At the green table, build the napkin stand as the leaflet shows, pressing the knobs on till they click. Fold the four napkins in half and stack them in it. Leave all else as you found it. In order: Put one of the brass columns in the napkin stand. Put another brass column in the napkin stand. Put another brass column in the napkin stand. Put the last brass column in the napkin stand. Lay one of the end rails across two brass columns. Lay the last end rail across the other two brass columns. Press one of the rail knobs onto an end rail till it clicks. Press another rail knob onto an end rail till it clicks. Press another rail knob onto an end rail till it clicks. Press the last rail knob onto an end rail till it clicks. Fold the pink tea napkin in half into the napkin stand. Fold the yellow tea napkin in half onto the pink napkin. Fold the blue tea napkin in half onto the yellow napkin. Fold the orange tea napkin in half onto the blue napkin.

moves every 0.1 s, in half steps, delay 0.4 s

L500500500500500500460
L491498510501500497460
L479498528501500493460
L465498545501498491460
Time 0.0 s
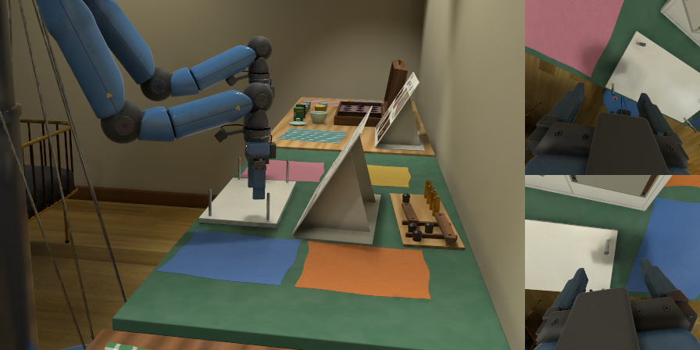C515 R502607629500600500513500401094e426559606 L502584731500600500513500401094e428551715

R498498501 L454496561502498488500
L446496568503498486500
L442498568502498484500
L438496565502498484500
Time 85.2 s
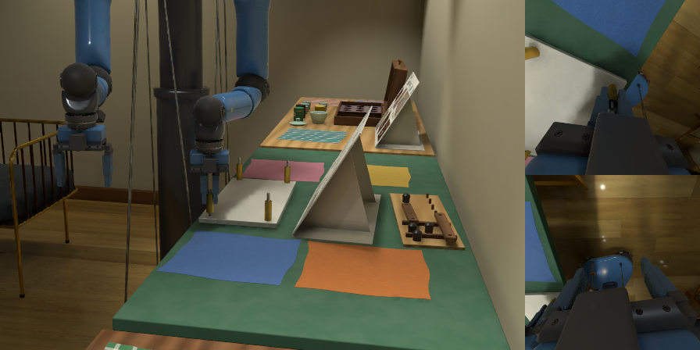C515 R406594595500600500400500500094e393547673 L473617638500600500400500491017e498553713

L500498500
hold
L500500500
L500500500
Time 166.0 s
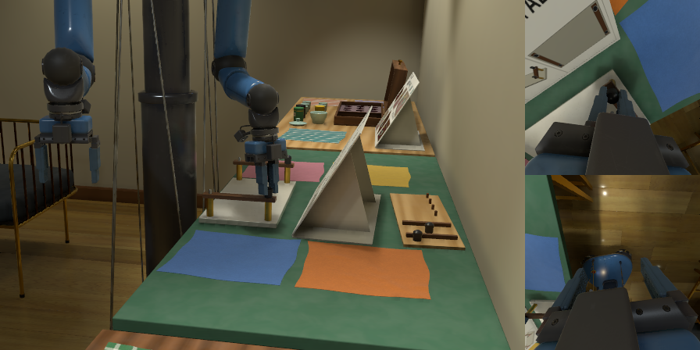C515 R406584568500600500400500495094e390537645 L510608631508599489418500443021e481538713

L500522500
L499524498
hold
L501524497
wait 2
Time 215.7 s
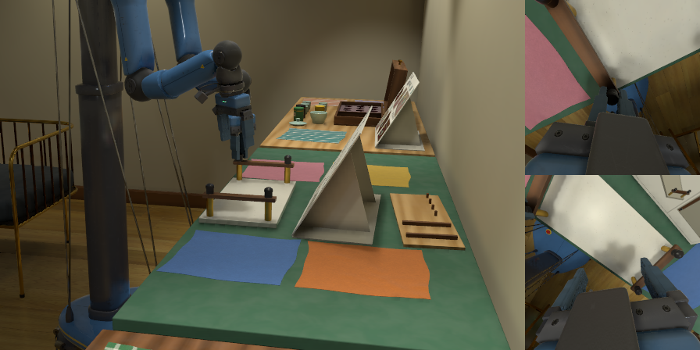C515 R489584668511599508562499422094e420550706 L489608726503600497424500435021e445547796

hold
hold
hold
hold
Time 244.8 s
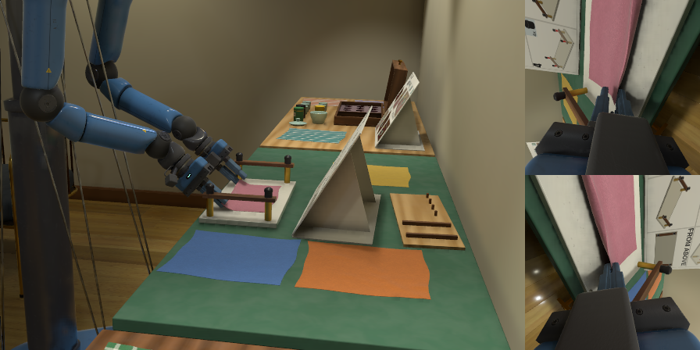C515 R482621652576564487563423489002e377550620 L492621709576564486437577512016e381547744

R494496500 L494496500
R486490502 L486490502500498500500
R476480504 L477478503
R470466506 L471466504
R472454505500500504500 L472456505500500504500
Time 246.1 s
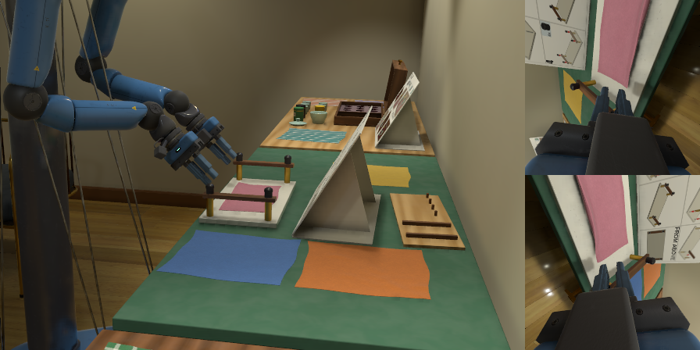C515 R473603654568572488571431488016e370548614 L483602710568572488429569512016e372543748

R522450500502500521500 L519450494502500521500
R523456499504502520500 L522456495504500520500
R523462499503502518500 L524462496503500518500
R521470498502500514500 L522470495502500514500
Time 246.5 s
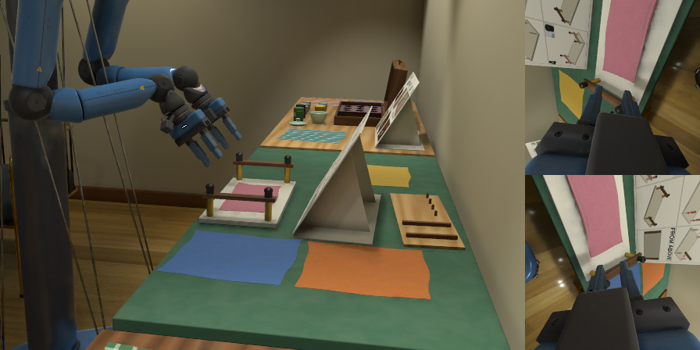C515 R475590654558581490580441486042e374550620 L485590709557581490420558514050e379546744

R516478497502500510500 L516480496502500510500
R510488498500500506500 L507488497502500506500
L502494499
hold
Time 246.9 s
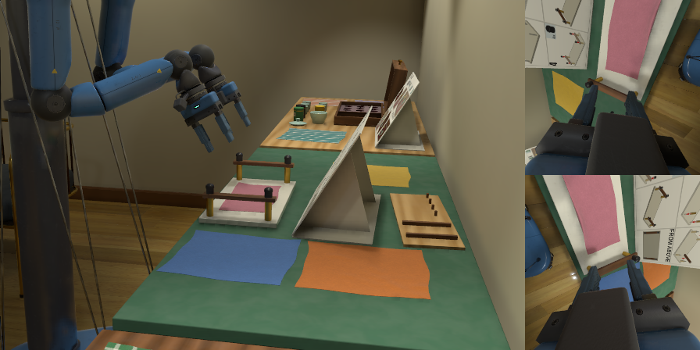C515 R481581654545589492587454484050e385551626 L490581708545589492413546515050e392550738

hold
hold
hold
hold
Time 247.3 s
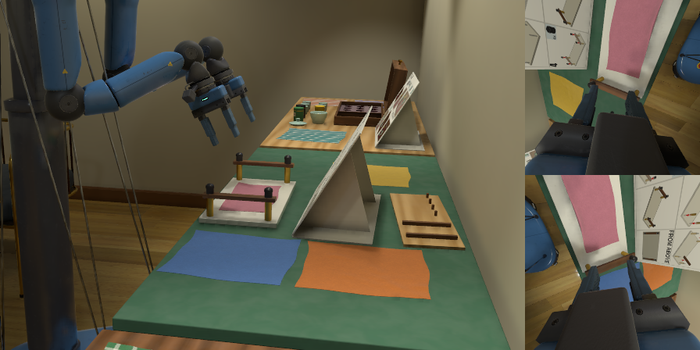C515 R482579653542591493589458485050e388551628 L492579708542591493411543516050e396550737

L503500501
R500500500
L500500500
hold
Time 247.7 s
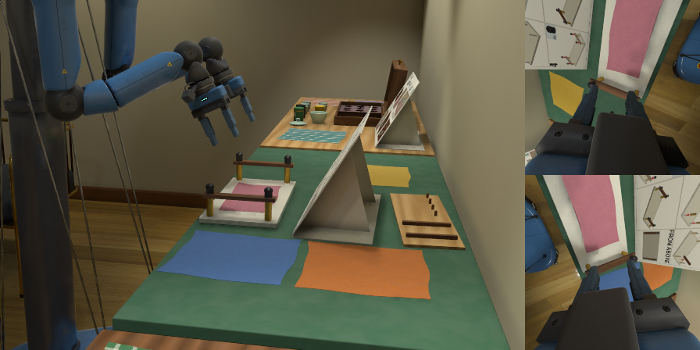C515 R482579653542591492589457485050e388551628 L492579708542590493411543516050e395550737

hold
B501503500
B502508500
B504516500
R502500506 B506524500
B508532500
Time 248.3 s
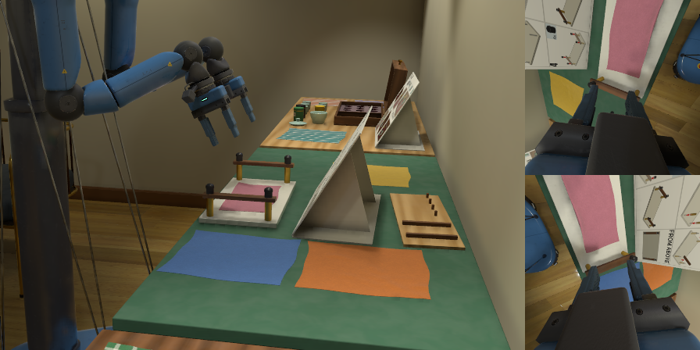C515 R482579653542590492589457485050e388551628 L492579708542590493411543516050e396550738

B509540500
B511546500
B512551501
B514555501
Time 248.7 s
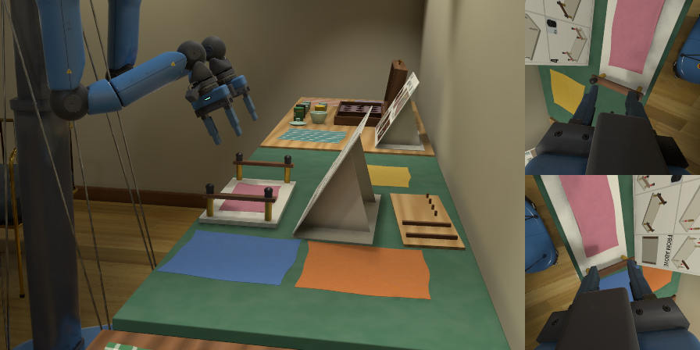C515 R486579660542590493589457484050e393551637 L495579715542590493411543516050e400550747

B515559500
B515562500
B515564500
B516565500
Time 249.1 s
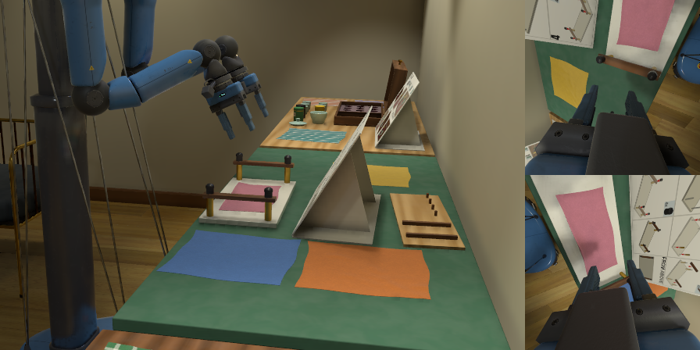C515 R495579681542590493589457485050e402551658 L504579736542590493411543516050e409550768

B516565500
B516564501
B515561501
B514558500
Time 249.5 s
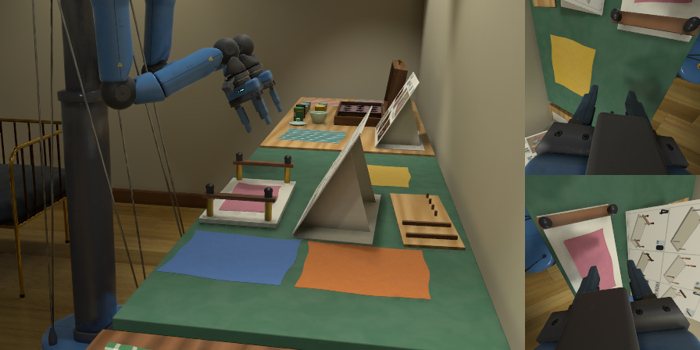C515 R507579708542591493589457485050e414551685 L516579762542590493411543516050e421550795

B513554500
B512549500
B511542500
B509535500
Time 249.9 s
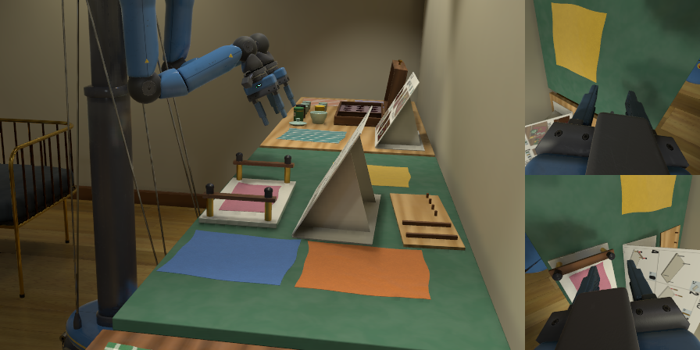C515 R519579735542591492589458485050e426551711 L528579789542590493411543515050e433550821

B507529500
B505521500
B503513500
hold
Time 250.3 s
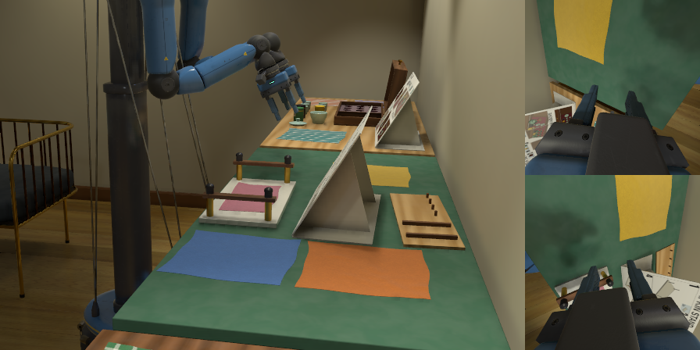C515 R528579755542591492589457485050e434551729 L537579809542590493411543515050e441550839

hold
hold
hold
hold
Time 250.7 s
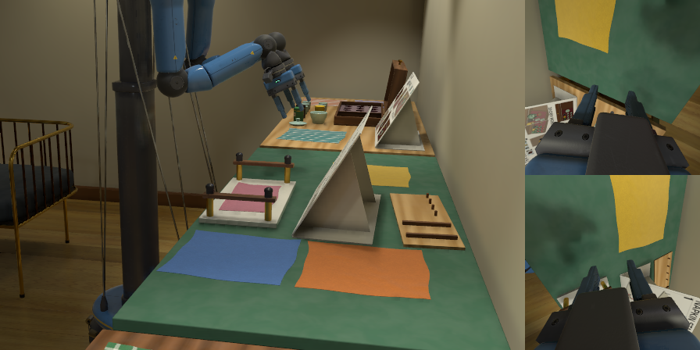C515 R531579762542591492589458485050e437551736 L541579817542590493411543515050e444550845

hold
hold
R500506500e500506500 L500506500e500506500
R499518498e500518500 L499518498e500518500
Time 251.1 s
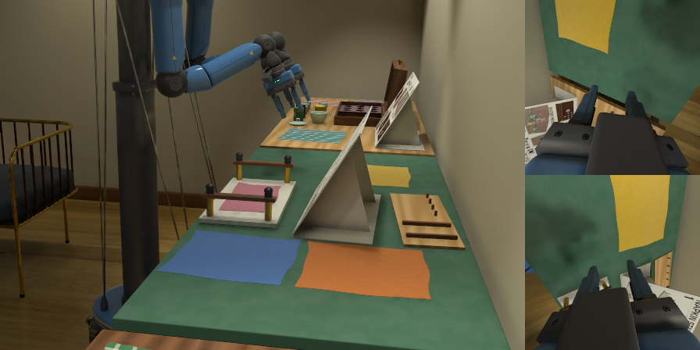C515 R530579761542590493589457485050e437551735 L540579815542590493411543516050e444550845

R499530498e500532500 L499530498e500532500
R499542498e500540500 L499540498e498540501
R500550500e497542499 L500550500e496542502
R501548502e497542499 L501550502e498540501
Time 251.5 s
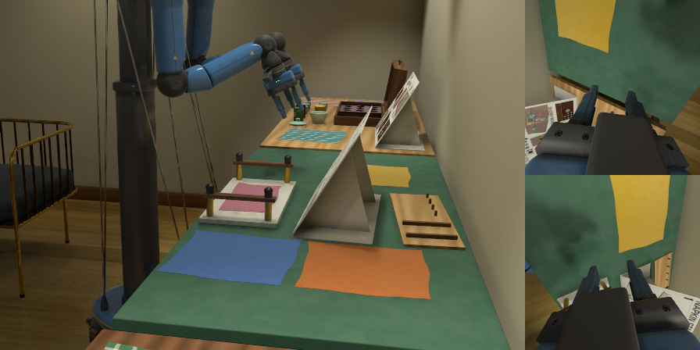C515 R531580762542590492589457485050e437553735 L541580816542590493411543515050e444552845

R499542503e500540500 L501542502e498540501
R498538501e500540500 L500538500e500540500
R499538498e500540500 L499538498e500540500
R499540498e500540500 L499538498e500540500
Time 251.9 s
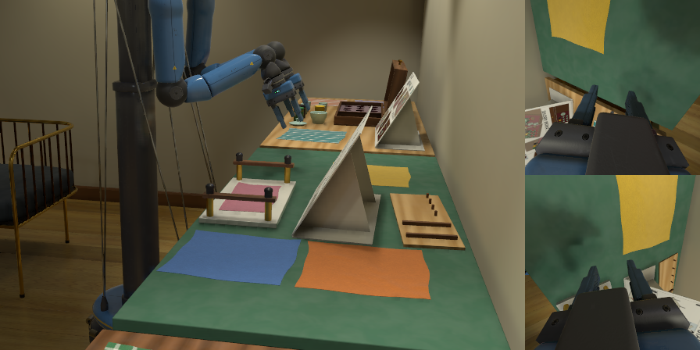C515 R531590761542591493589458485050e436562735 L540590816542590493411543516050e443561845

R500540500e500540500 L500538500e500540500
R500538500e500540500 L501538502e500540500
R500538500e500540500 L501540502e500540500
R500538500e501540502 L500538500e500540500
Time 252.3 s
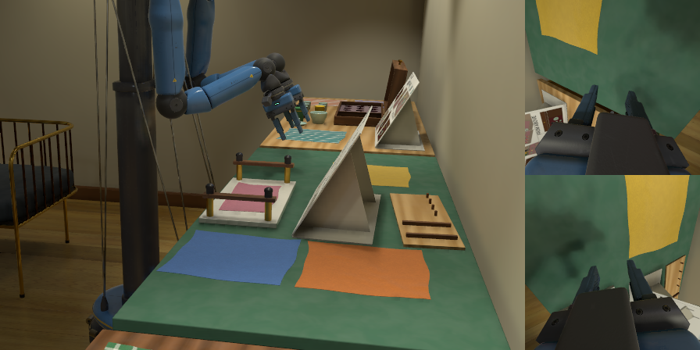C515 R531599761542590493589457485050e436571735 L540599816542590493411543516050e443570845

R500538500e500540500 L497538499e500540500
R500538500e500540500 L499538498e500540500
R500532500e503540501 L500532500e502540499
R500520500e505534502 L500520500e504534498
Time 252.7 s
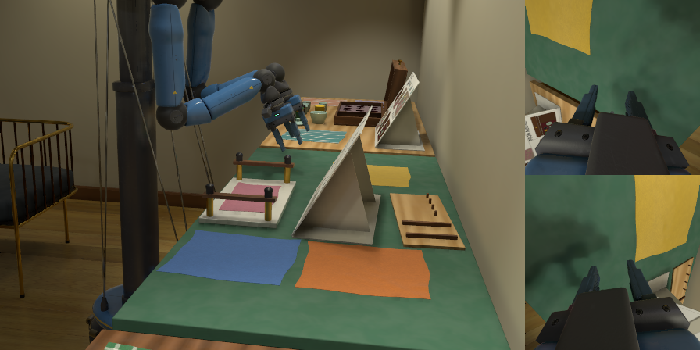C515 R531608761542591493589457485050e436580735 L541608816542590493411543515050e443579845

hold
hold
L500500500
hold
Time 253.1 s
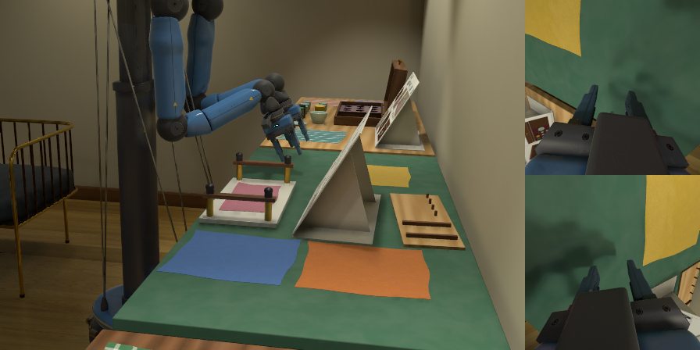C515 R531616761542590493589457485050e437588735 L540616816542590493411543516050e444587845

hold
R512500497501500502500 L512500497501500502500
R527500493502502504500 L527500493500502504500
R542500487502502506500 L543500488500502506500
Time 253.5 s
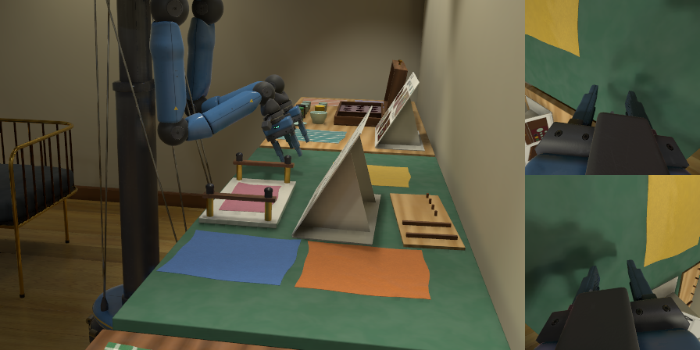C515 R531616761542590493589457485050e437588735 L540616816542590493411543516050e444588845

R553500482501500508500 L554500484501500508500
R562498478500500511500 L563500480502500510500
R566498476502502510500 L568500476503500512500
R568500476502502510500 L570500475503502512500
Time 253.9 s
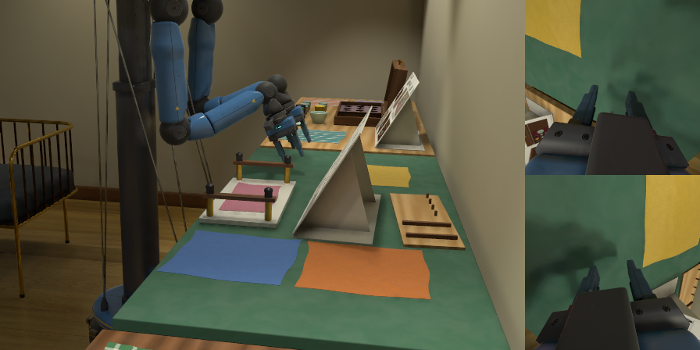C515 R535616760540591493590459484050e442588737 L544616815540591493410541516050e451588842

R566500476503500512500 L568498476501502513500
R565498475502500514500 L568498476501500513500
R565498475502502514500 L568500476504500514500
R565500475504502514500 L567500474504502514500
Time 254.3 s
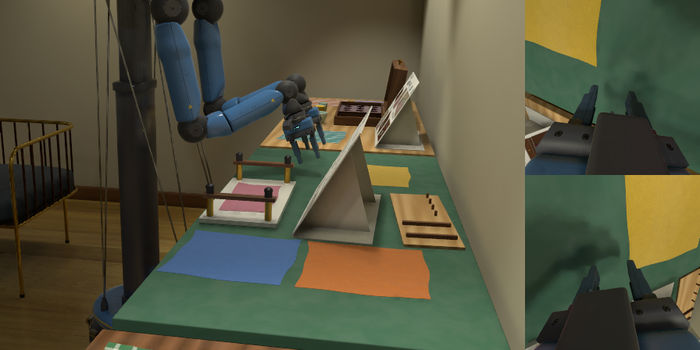C515 R549616755533594494593466483050e458586740 L559616810533594494407533517050e470587836

R563502474504500514500 L565502473502502514500
R562504472503500516500 L565504473503500516500
R561508474503502516500 L563506474503500516500
R560512473503502516500 L562512472503502516500
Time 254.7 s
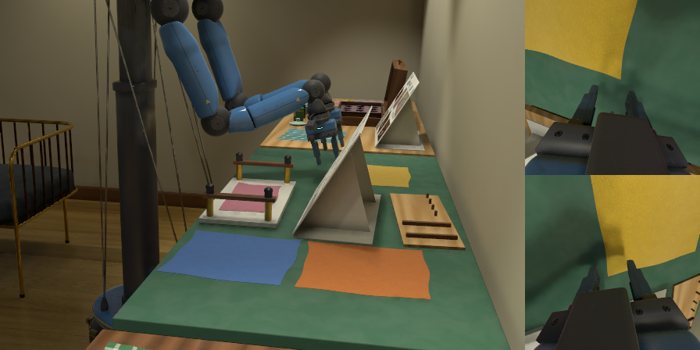C515 R563616750522597496596477481050e476579741 L574616805522597496404523518050e490581830

R557516471503502516500 L559516471504502516500
R550522475503500512500 L549522473503500512500
R536528478503500507500 L538528477501500508500
R522526484502500504500 L525528483
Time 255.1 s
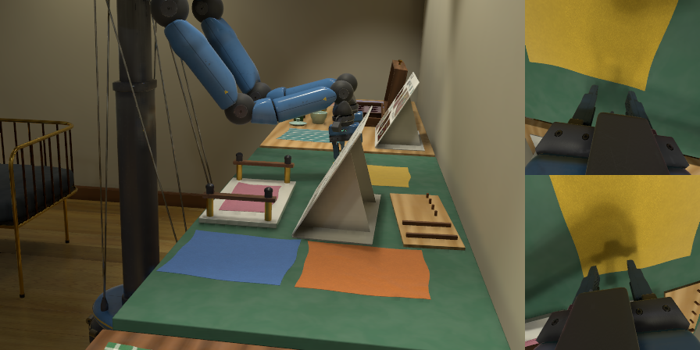C515 R577618744510600498598490480050e495567739 L588618798509600498402510520050e510568823

R513520490499500503500 L513522490501500502500
R505512496 L503512497
hold
hold
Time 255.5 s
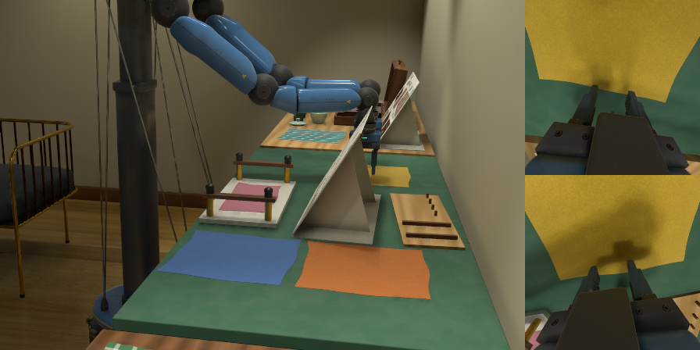C515 R588623738501600500598499480050e508552736 L599623793501600500402501520050e524552818

hold
hold
hold
R499498498 L499500498
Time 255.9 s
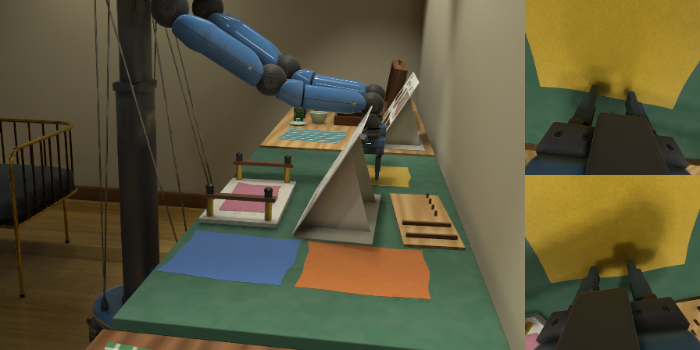C515 R589625737500600500598500480050e511549736 L600625792500600500402500520050e526549817

R497498497 L497498497
hold
hold
hold
R502504499 L503504501
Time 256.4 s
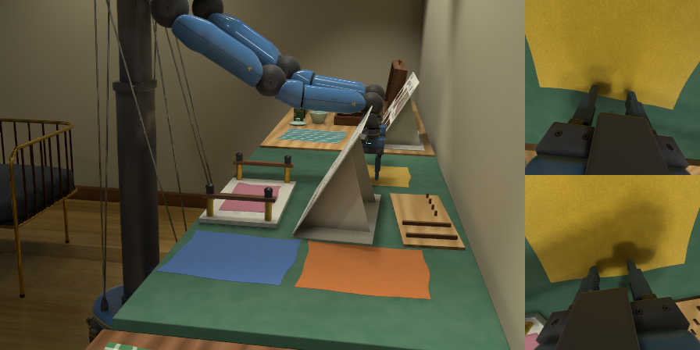C515 R589625737500600500598500480050e510550736 L600625792500600500402500520050e526549817

R502508499502502499500 L503510501500502500500
R500510500 L503510501
R500510500 L503510501
hold
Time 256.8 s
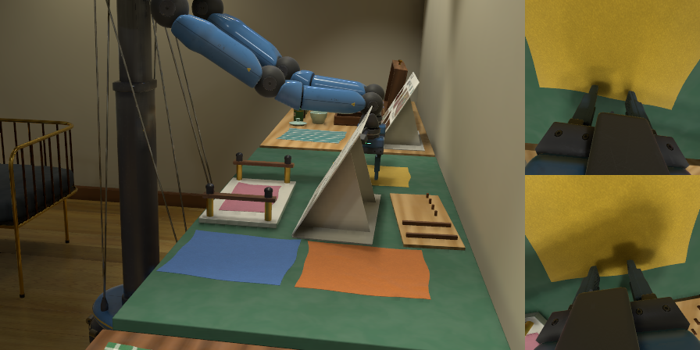C515 R589626737500600500598500480050e510550736 L600626791500600500402500520050e526549817

hold
hold
R500500500
hold
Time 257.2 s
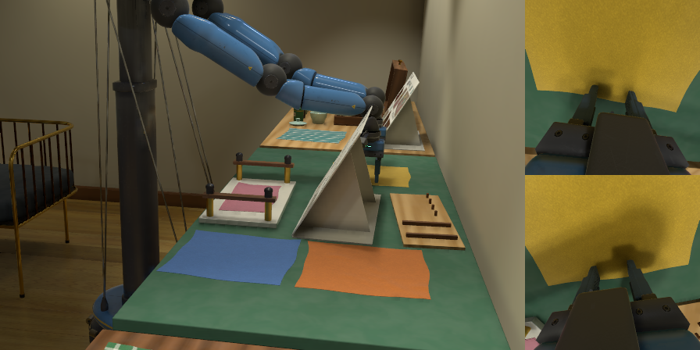C515 R589628737500600500598500479050e511549736 L601628792500600500402500521050e528546816

hold
hold
R498502501 L498502501
R498506501 L498504501
